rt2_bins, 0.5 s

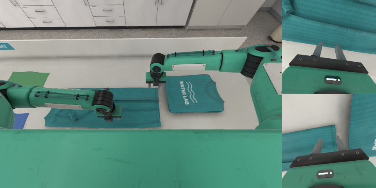R 528 -83 868, 0 -1 -100, 1 -100 1, 47. L 326 150 869, 0 1 -100, 0 -100 -1, 44. Base. Head 0 60. Camera 122 0 1491, 50 0 -87, 0 -100 0

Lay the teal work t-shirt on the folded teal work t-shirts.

0 128 158 128 128 128 128 146 128 128 128 128 128 128 153 129 98 128 128 128
